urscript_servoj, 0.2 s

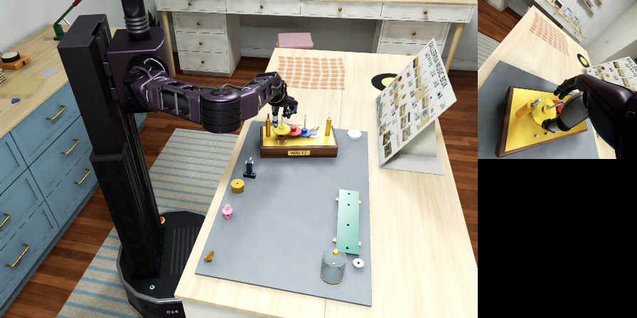R joints 106 52 -114 119 79 -41 24, 474 -99 1002, 0 0 -100, 65 76 0, 50, tips 13 8 105, 20 71 106, 5 71 105, -9 34 55, -18 33 50. Torso joints 684. Base. Camera 302 -1131 1704, 2 77 -64, 100 -6 -5
servoj([1.8538, 0.9008, -1.9819, 2.0801, 1.3722, -0.7195, 0.4157])
rq_move(96)
set_thumb([0.013, 0.008, 0.105])
set_index([0.020, 0.071, 0.106])
set_middle([0.005, 0.071, 0.105])
set_ring([-0.009, 0.034, 0.055])
set_little([-0.018, 0.033, 0.050])
set_torso([0.684])
set_base([0.000, 0.000, 0.0000])

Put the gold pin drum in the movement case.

servoj([1.9276, 0.9785, -1.9443, 2.1159, 1.5335, -0.7810, 0.2637])
rq_move(95)
set_ring([-0.009, 0.033, 0.055])
set_base([0.000, 0.000, 0.0001])
